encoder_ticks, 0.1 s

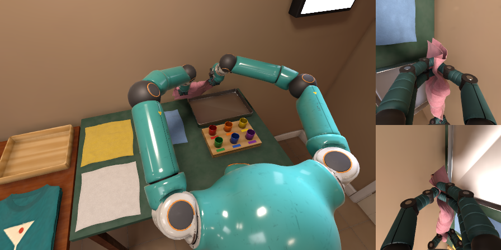R joints 108 47 -74 77 66 -71 -122, 704 -105 1055, 63 1 -78, -78 -1 -63, 0, tips 0 -7 146, 12 4 148, -12 5 147. L joints 133 36 -121 73 -85 45 67, 705 63 1031, 62 -1 -79, 79 -1 62, 0, tips 0 6 143, 12 -7 146, -12 -7 145. Torso joints 449. Base. Camera -111 239 1685, 64 -16 -75, -26 -97 -1
3276,2578,1209,2930,2797,1235,661,0,0,-7,146,12,4,148,-12,5,147,3561,2458,675,2874,1086,2559,2805,0,0,6,143,12,-7,146,-12,-7,145,449,0,0,2048

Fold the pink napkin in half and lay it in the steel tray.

3276,2578,1209,2930,2797,1235,661,0,0,7,140,12,-6,142,-12,-4,143,3561,2458,675,2874,1086,2559,2804,0,0,0,141,12,-1,143,-12,-2,143,449,0,-2,2048
